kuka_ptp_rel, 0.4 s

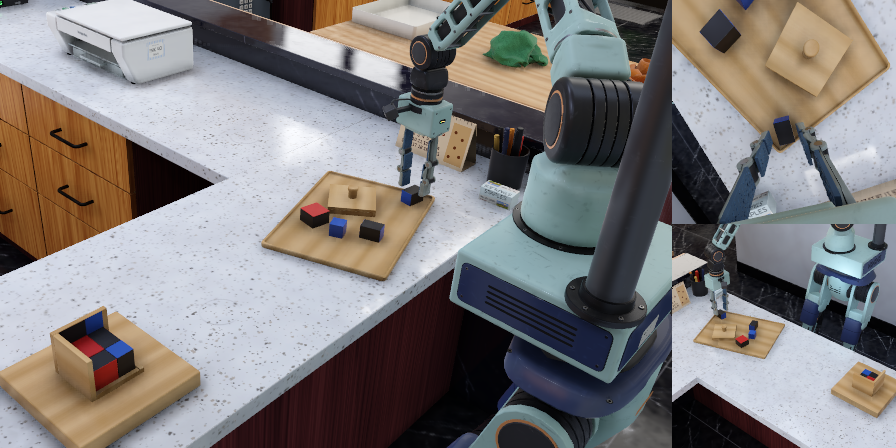R joints 50 61 22 85 -31 40 -99, 486 -330 56, 0 0 -100, 99 -11 0, 44. Torso joints 411. Base. Camera -278 881 793, 53 -67 -52, -75 -65 7

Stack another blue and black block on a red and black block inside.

PTP_REL {A1 -0.37, A2 1.37, A3 -0.41, A4 -0.80, A5 -0.24, A6 -0.46, A7 0.09}
